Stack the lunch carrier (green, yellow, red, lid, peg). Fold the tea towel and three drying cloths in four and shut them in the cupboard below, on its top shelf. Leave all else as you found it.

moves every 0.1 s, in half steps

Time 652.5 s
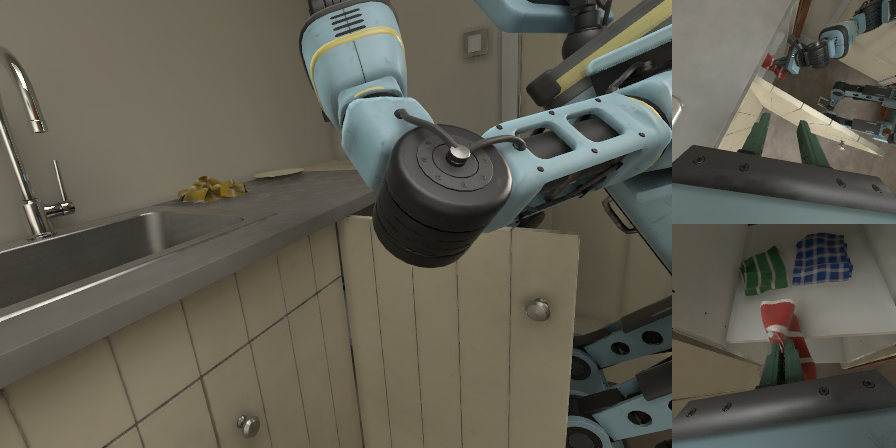C515 R523607476435569532545500589005e625576497 L514514404516588544594500465038e519516324

R456502536500502500500e472484503
R456502538502502501500e471482501
R455504539502504501500e471482501
R455502539
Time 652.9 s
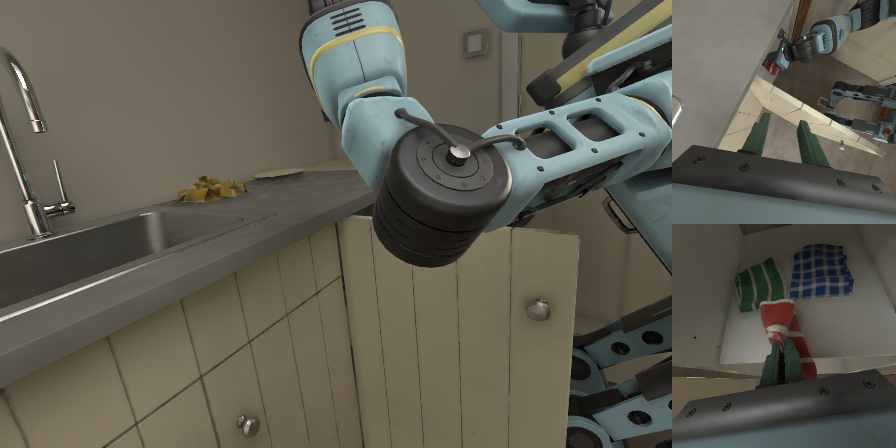C515 R513608484436569534547499588005e619572497 L514514404516588544594500465038e519516324

R458502537499502502500
R460504537499502502500
R465508537502504501500
R470510535500504500500
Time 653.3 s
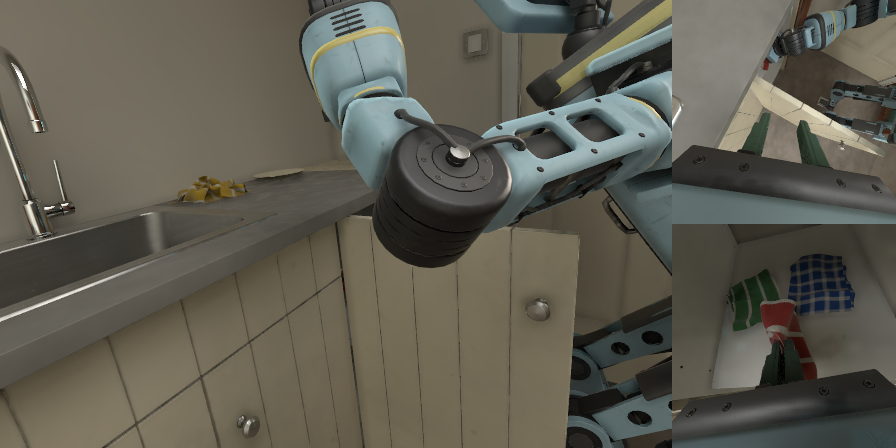C515 R504609492436568536549500587005e613568496 L514514404516588544594500465038e519516324

R478512532500504500500
R485512530500504500500
R495514528500504500500
R503516528
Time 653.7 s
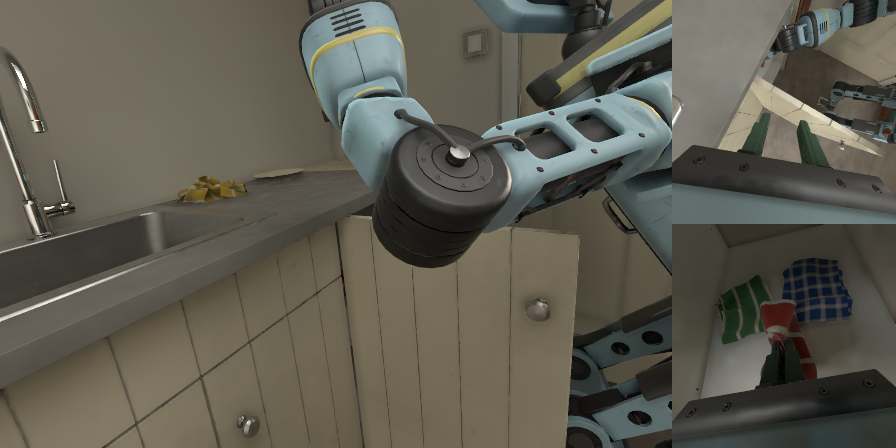C515 R501612499438569538551500586005e610567496 L514514404516588544594500465038e519516324

R511518524500502500500
R514518523498504499500e508500512
R513516521
R515514522499502497500
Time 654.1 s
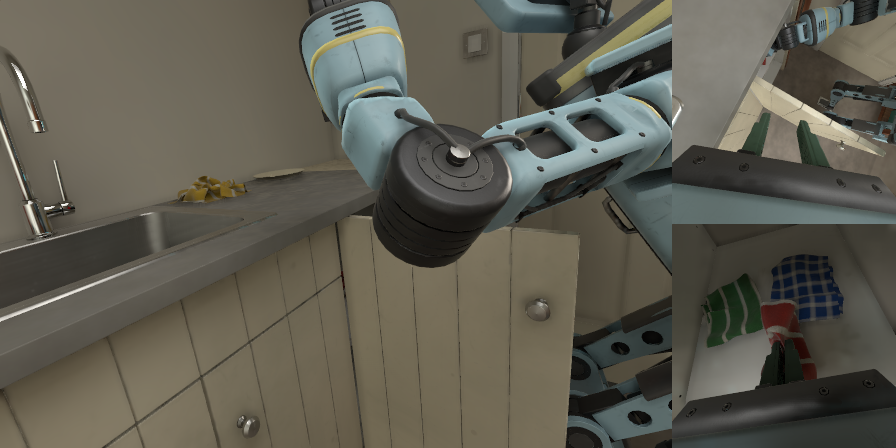C515 R503615504439569538553500585005e612567498 L514514404516588544594500465038e519516324

R517514520
R517510520499502497500
R517510522
R517510522499502497500
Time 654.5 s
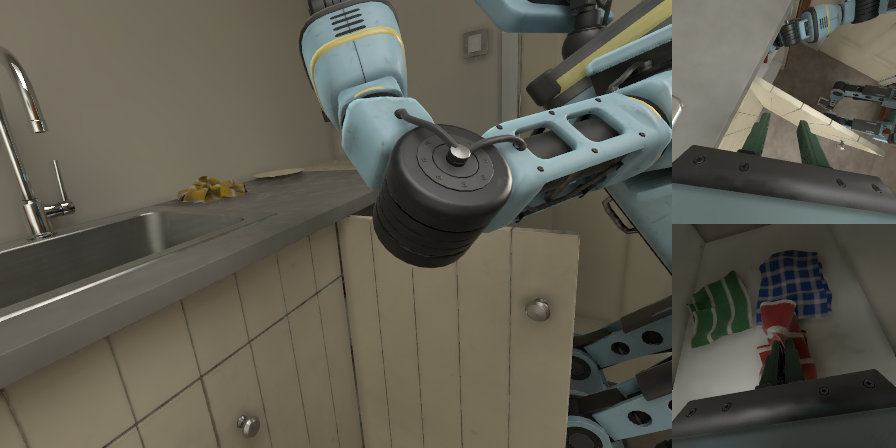C515 R507618509440570539554500584005e615568501 L514514404516588544594500465038e519516324

R516510520
R516508520
R516506520498502499500
R513506516
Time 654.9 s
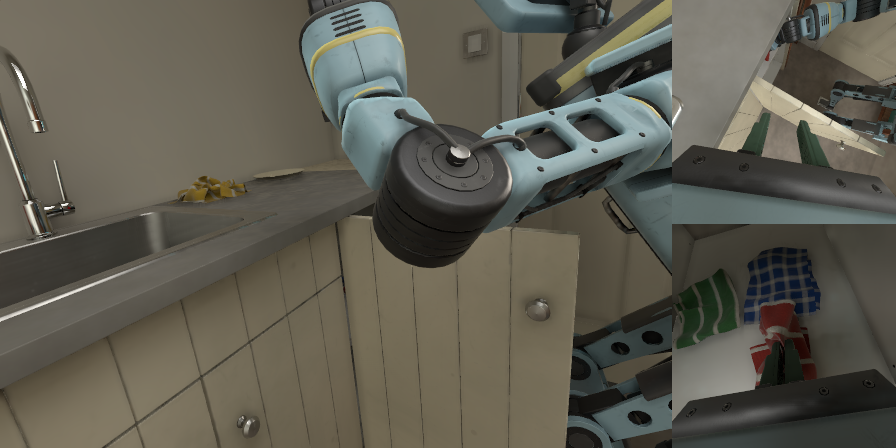C515 R510620513442571539555500583005e618568503 L514514404516588544594500465038e519516324

R510506513501500498500
R506504507501500498500
hold
hold
hold
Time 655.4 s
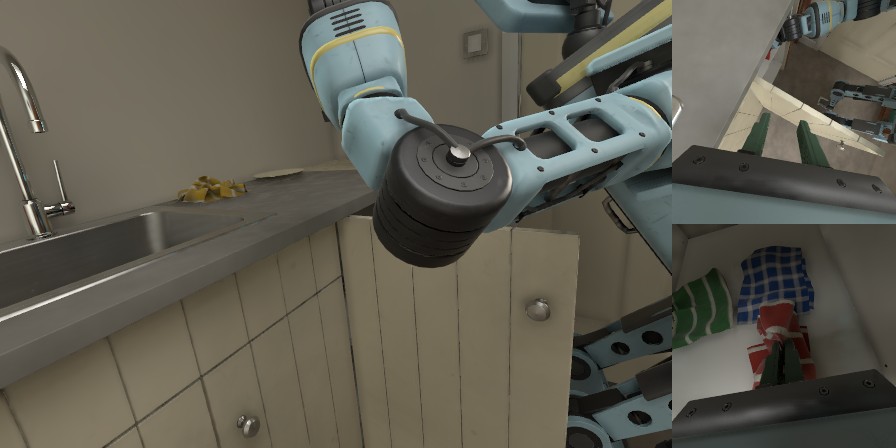C515 R512621515442572539556500583005e619569504 L514514404516588544594500465038e519516324

hold
R500504500
R499508497
R499514497
R497516497
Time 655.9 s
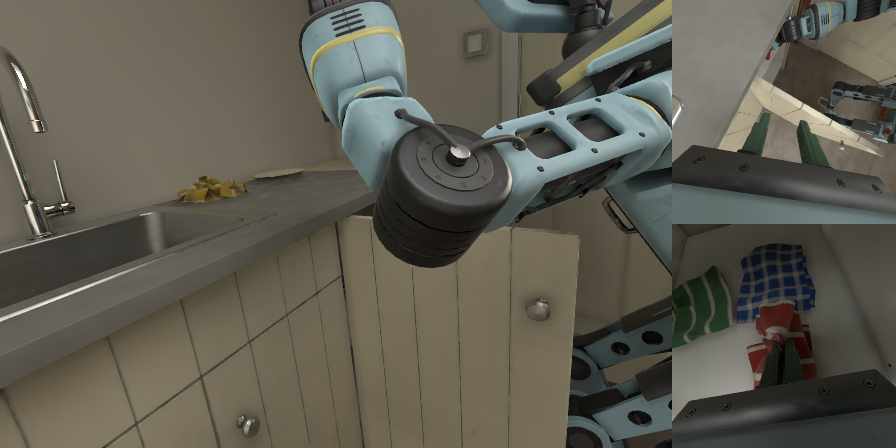C515 R511622515442572539556500583005e618569503 L514514404516588544594500465038e519516324

R499518497
R499518497
R497518497
R497518497
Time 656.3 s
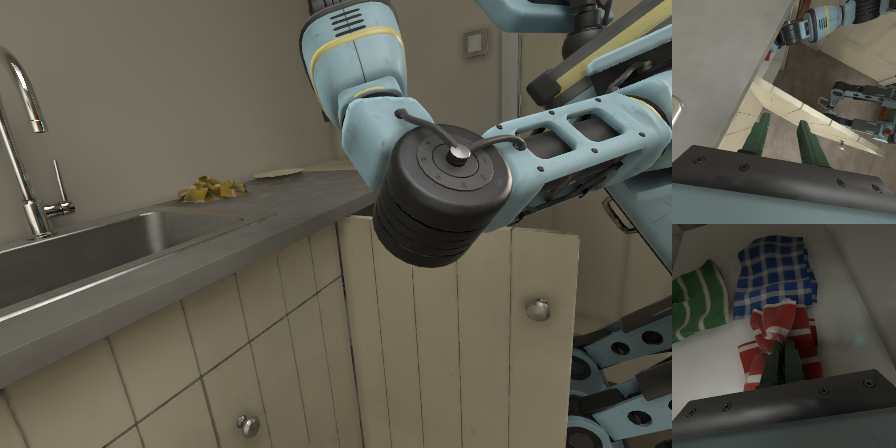C515 R511626514442572539556499583005e617569501 L514514404516588544594500465038e519516324

R499516497
R500510500
R500508500
hold
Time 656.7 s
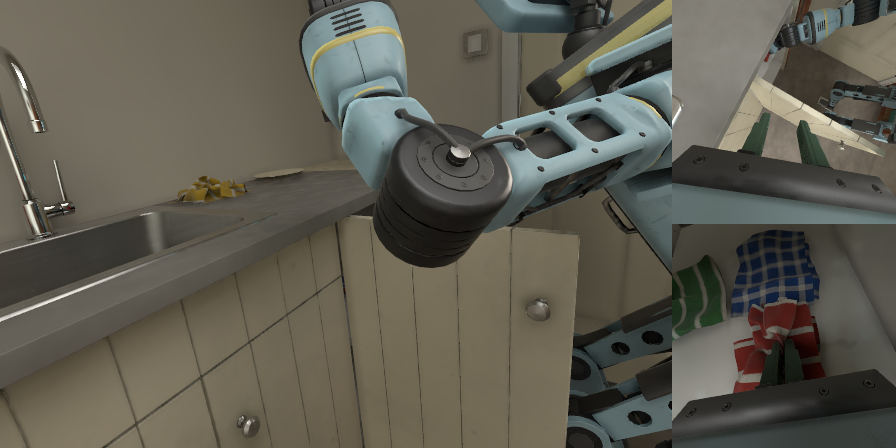C515 R511629514442572539556500583005e617570499 L514514404516588544594500465038e519516324

hold
hold
hold
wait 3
R500504500
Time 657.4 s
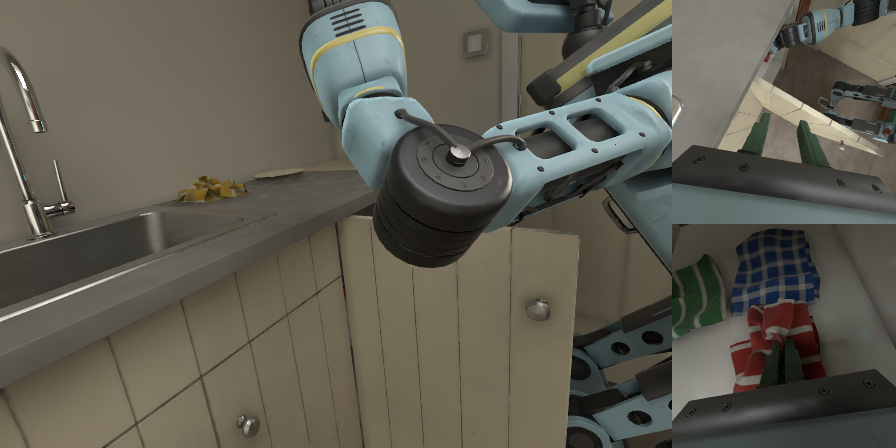C515 R511629514442572539556500583005e617570499 L514514404516588544594500465038e519516324

R500508500
R501510498
R500508500
R500508500
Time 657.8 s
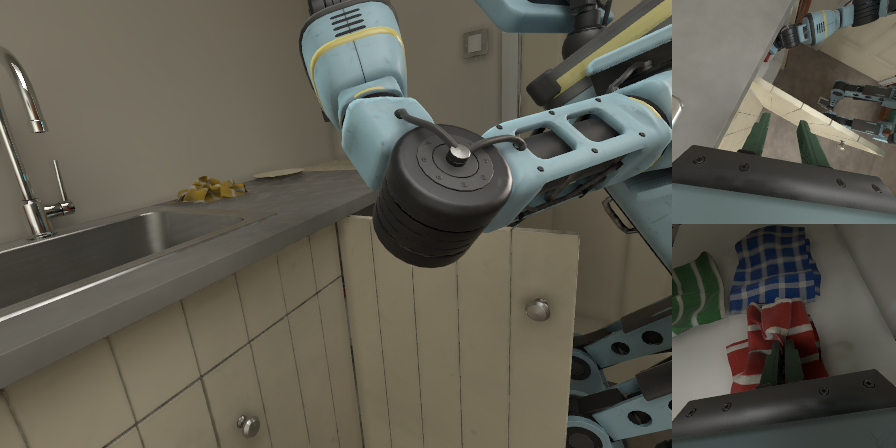C515 R511630514442572539556500583005e616570499 L514514404516588544594500465038e519516324

R500510500
R500512500
R502512501498500499515
hold
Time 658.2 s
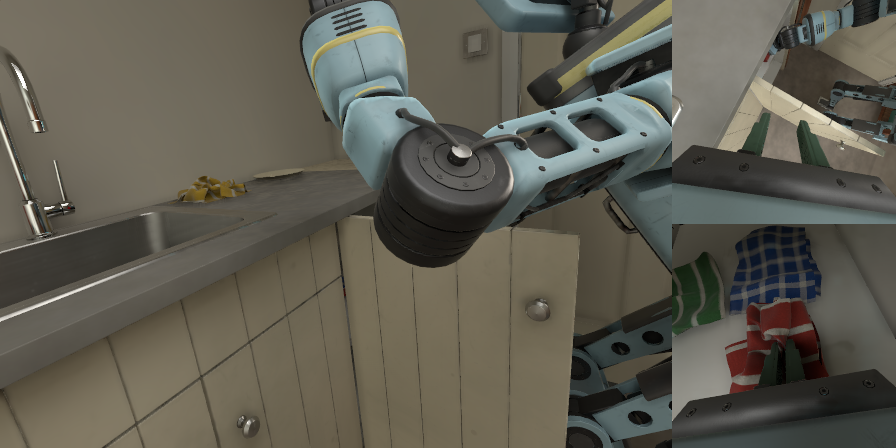C515 R511631514442572539556500583013e616570498 L514514404516588544594500465038e519516324

hold
R502504501
R501502503
R501502503
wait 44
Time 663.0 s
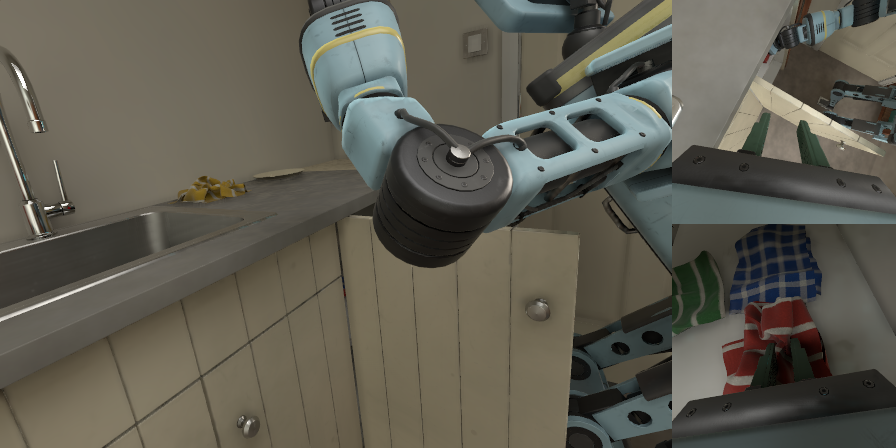C515 R510631514442572539556500583020e616570498 L514514404516588544594500465038e519516324

R502502501500500500507
hold
hold
R501498503
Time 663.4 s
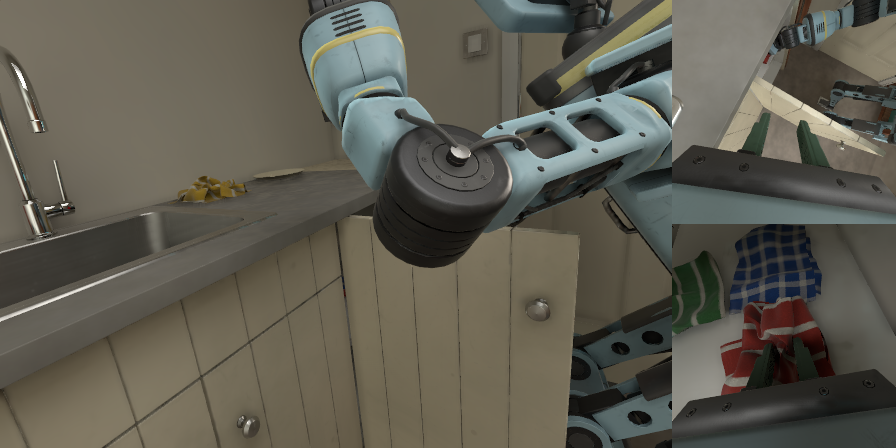C515 R511630514442572539556500583027e616570498 L514514404516588544594500465038e519516324

R499494502501500498508
R499496502
R498502499500500500507
R500508500
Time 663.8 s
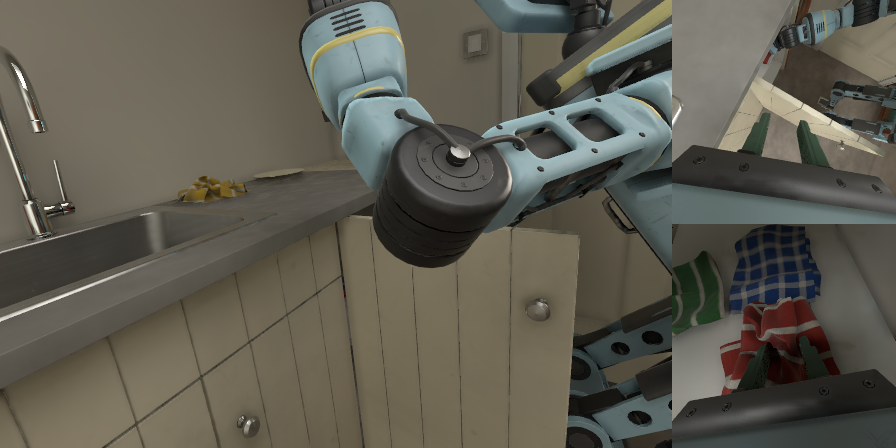C515 R511630514442572539556500583042e616570499 L514514404516588544594500465038e519516324

R500508500500500500507
R500510500
R502514501500500500508
hold
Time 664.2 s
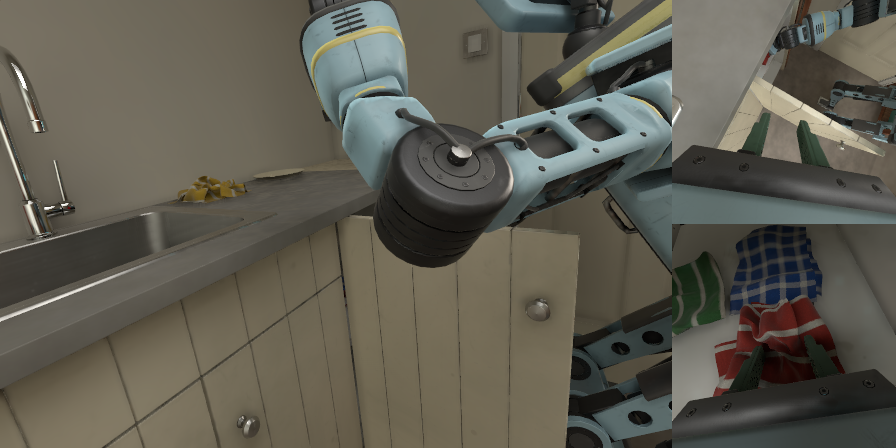C515 R510631514441571539555500583056e616570498 L514514404516588544594500465038e519516324

R504512502499500497508
hold
R504512502499500497509
hold
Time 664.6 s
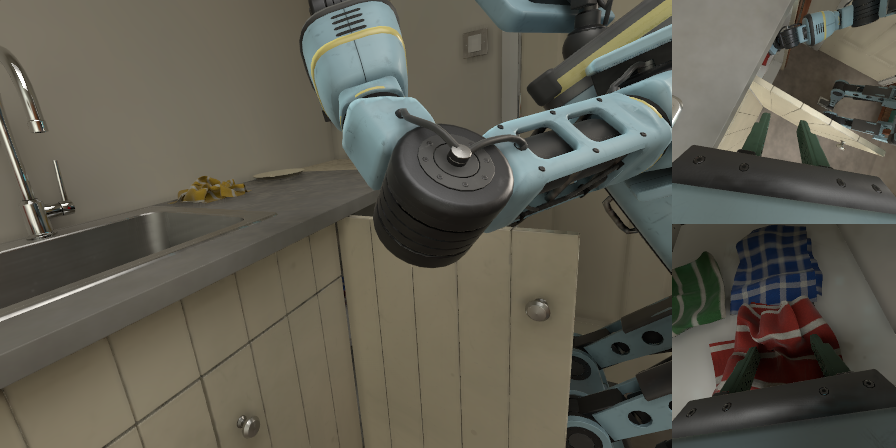C515 R510631514441571539555500583071e616570498 L514514404516588544594500465038e519516324

R504512502499500497508
hold
R504512502501500498508
hold
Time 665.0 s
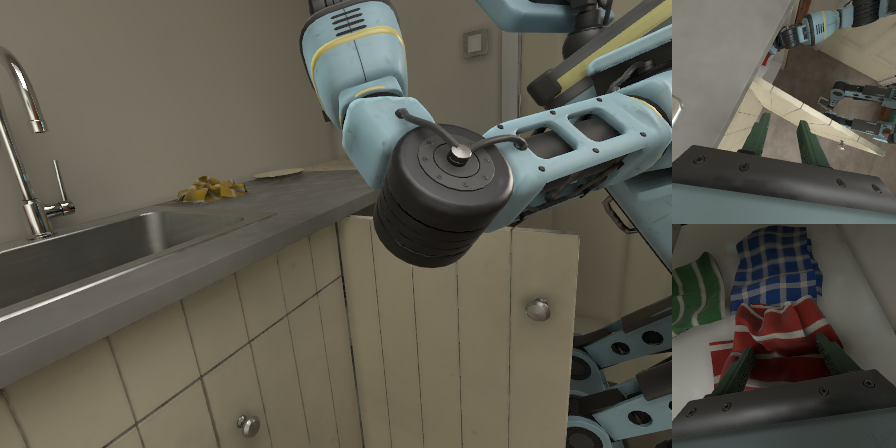C515 R510631514441571539555500583085e616570498 L514514404516588544594500465038e519516324

hold
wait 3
R502504501
R504504500
R504496500499500497500
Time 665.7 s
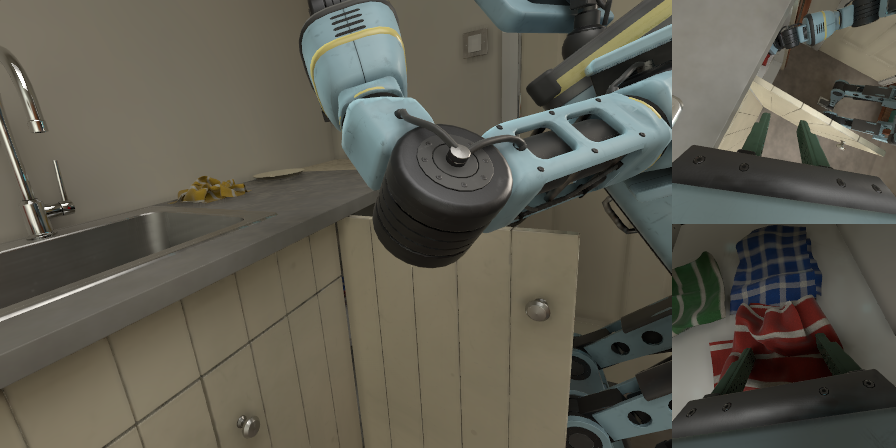C515 R511630514442571539555500583085e616570498 L514514404516588544594500465038e519516324

R504486500
R503476499
R501470498499502497500
R501470498
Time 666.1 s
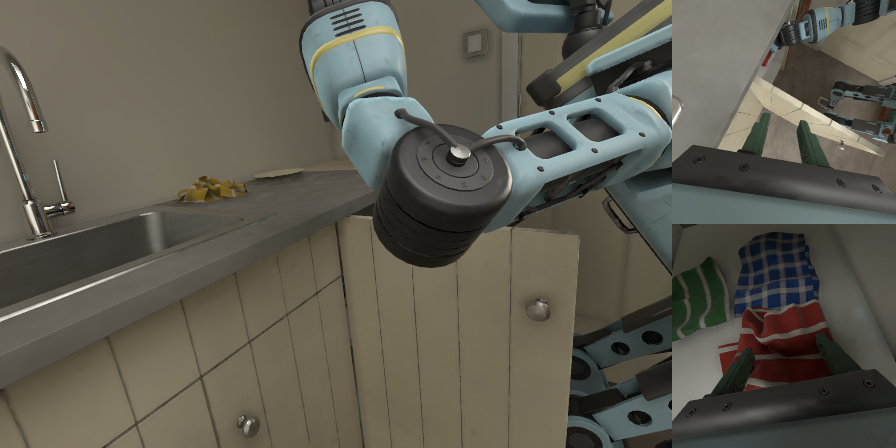C515 R511626513443573538556500583086e618570500 L514514404516588544594500465038e519516324

R501470498
R503472497
R505472493
R510474487499498497500
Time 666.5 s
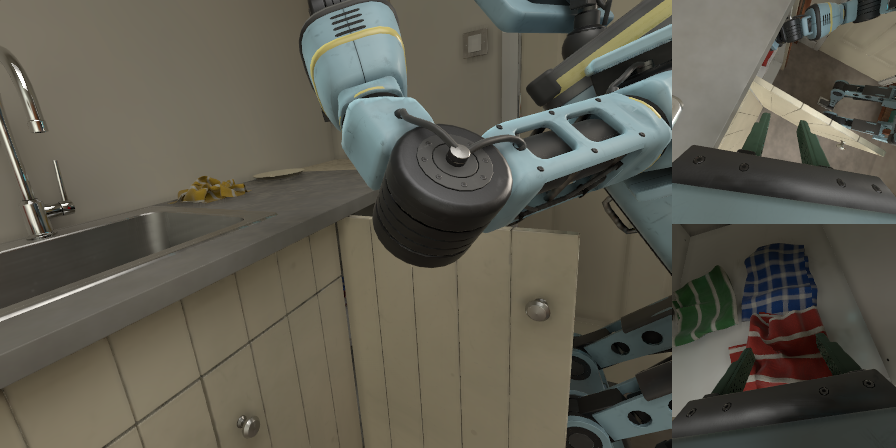C515 R512619512443573538556500583086e619570502 L514514404516588544594500465038e519516324

R515478480499496497500
R518480477499496497500
R519482476
R518484477499498497500e511500509
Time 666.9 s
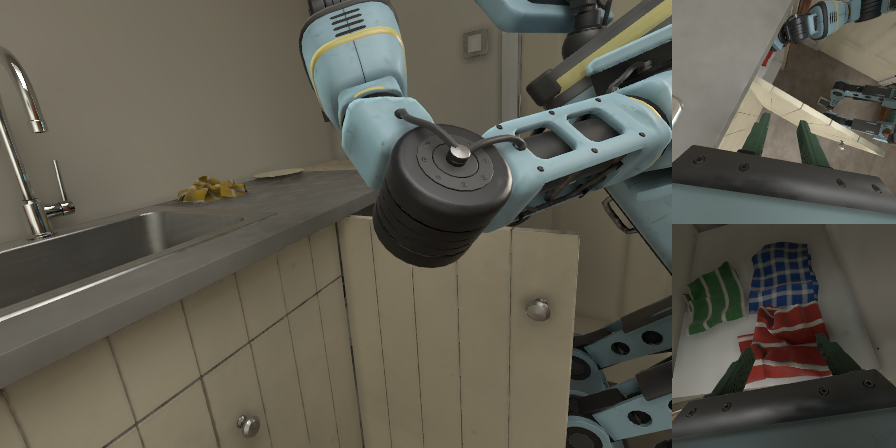C515 R516614507444574536554499584086e622571504 L514514404517588544594500465038e519516324

R515486480497498497500
R510488487
R506494492
hold
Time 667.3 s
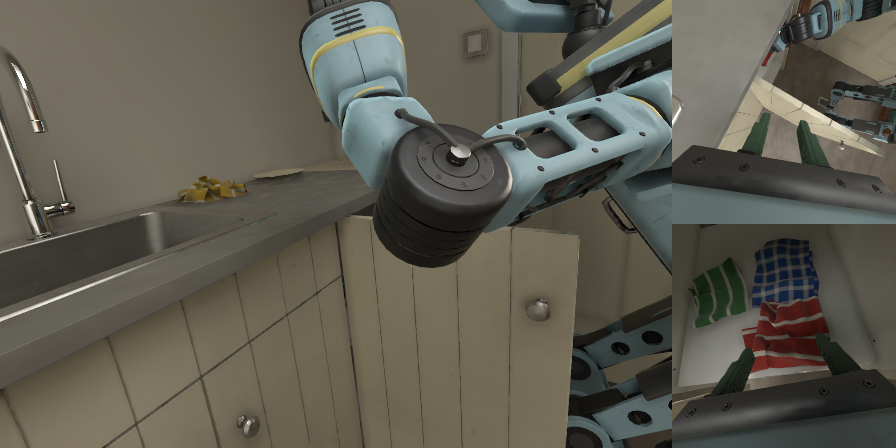C515 R518612505444575535553500585086e623571505 L514514404516588544594500465038e519516324

R500500500
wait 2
R496500498
R493502497500498500485
R483502493
